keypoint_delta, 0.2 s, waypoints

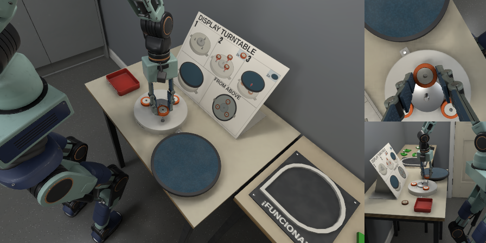R -21 595 526, 7 98 -17, -92 0 -39, 42. Base. Camera 696, 6 79 61, 100 -8 0

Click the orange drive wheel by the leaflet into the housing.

R500517495493500494510500502 B500500500
